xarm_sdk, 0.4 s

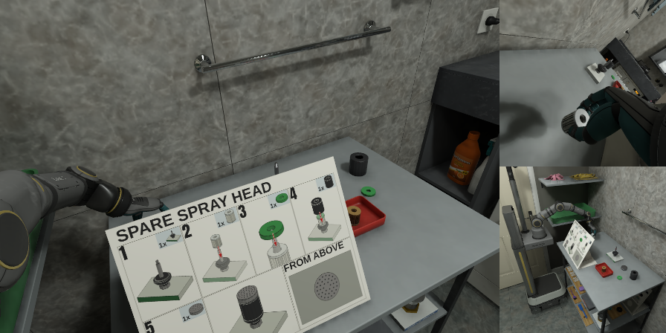R 599 -163 80, 0 0 -100, 12 -99 0, 27, tips 13 20 104, 19 60 105, 3 60 105. Base. Camera 16 -220 575, 79 -28 -55, -39 -91 -10
arm.set_servo_cartesian([599.4, -162.7, 80.3, 179.8, 0.1, 6.9])
arm.set_gripper_position(282)
arm.move_thumb(12.5, 20.5, 104.1)
arm.move_index(18.5, 59.7, 105.3)
arm.move_middle(2.9, 60.0, 105.2)
base.move(0.0, 0.0, 0.0)

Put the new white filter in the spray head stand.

arm.set_servo_cartesian([599.2, -162.8, 167.1, 179.8, 0.2, 6.9])
arm.set_gripper_position(133)
arm.move_thumb(13.4, 31.7, 100.7)
arm.move_index(16.9, 50.8, 102.8)
arm.move_middle(3.3, 55.6, 103.8)
base.move(0.0, 0.1, 0.0)
